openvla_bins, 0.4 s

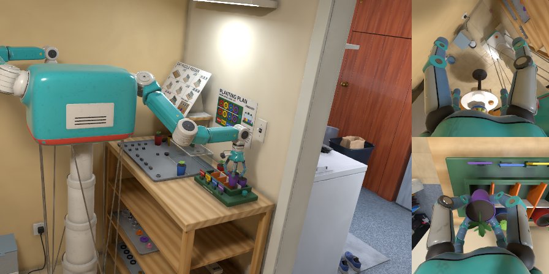R 139 181 1826, -12 94 31, 20 -28 94, 46, tips 0 -30 123, 30 0 123, 0 30 123, -30 0 123. L -800 -219 1912, -12 94 32, 84 -8 54, 126, tips 0 73 123, 73 0 123, 0 -73 123, -73 0 123. Base. Camera 872, 12 -94 -32

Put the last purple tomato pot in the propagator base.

125 155 137 128 128 128 63 128 127 128 128 128 128 128 128 128 128 128 128 128 128 128 128 128 128 255 128 128 128 128 128 128 128 128 128 128 128 128 128 128 128
